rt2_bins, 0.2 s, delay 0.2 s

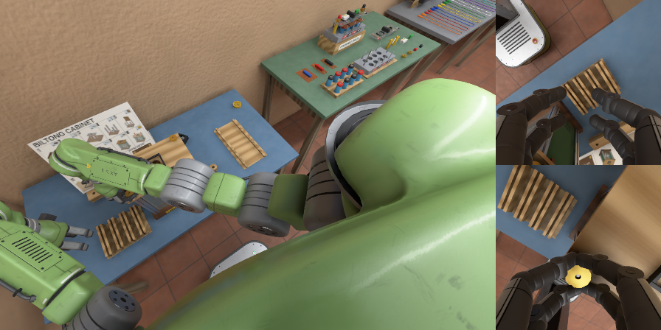R 522 182 1012, 0 1 -100, 59 -80 -1, 0, tips 19 -6 145, 18 4 143, -18 9 144, -18 -2 143. L 432 346 1055, 0 0 -100, 56 83 0, 28, tips 18 22 147, 18 -22 147, -18 -22 147, -18 22 147. Base. Camera 87 -34 1673, 39 -27 -88, -56 -83 0

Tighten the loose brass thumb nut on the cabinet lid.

0 127 128 128 127 129 127 255 128 126 130 128 131 130 128 132 130 128 125 131 128 128 128 128 128 128 199 128 128 128 128 128 128 128 128 128 128 128 128 128 128 128
